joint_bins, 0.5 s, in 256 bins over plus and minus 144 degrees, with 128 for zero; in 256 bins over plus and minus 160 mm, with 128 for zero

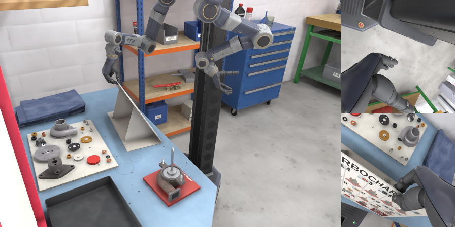R joints 20 24 -48 90 14 -99 30, 421 -94 249, -48 0 -88, 88 1 -48, 0, tips 15 40 124, 24 52 126, 7 52 125, -10 42 56, -22 42 51. L joints -17 -63 -17 120 -1 -103 0, -148 185 270, -91 39 -14, -2 29 96, 96, tips 15 12 123, 21 -106 124, 4 -106 125, -13 -107 122, -28 -104 102. Torso joints 795. Base. Camera 786 1285 869, -39 -77 -50, -90 44 3

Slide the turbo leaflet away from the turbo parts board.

131 127 129 129 128 128 124 0 128 128 128 128 128 128 128 128 128 128 128 128 128 128 128 128 128 128 128 128 128 128 255 128 128 128 128 128 128 128 128 128 128 128 128 128 128 128 128 128 128 128
